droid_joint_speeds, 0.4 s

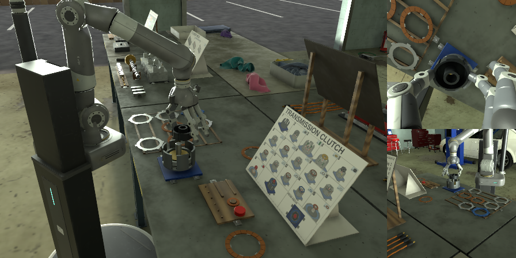R joints 15 -6 -38 124 -24 71 22, 273 -305 1012, 0 0 -100, -5 -100 0, 76, tips 0 -51 176, 30 95 176, 0 48 178, -30 94 176. Torso joints 672. Base. Camera -612 -1086 1601, 69 57 -45, 64 -77 0

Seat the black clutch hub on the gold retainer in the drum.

[0.10, -0.08, -0.10, 0.10, -0.05, -0.05, -0.10, 0.60, 0.000, 0.000, 0.000, 0.000, 0.000, 0.000, 0.000, 0.000, 0.000, 0.000, 0.000, 0.000, 0.000, 0.000, 0.000, 0.000]
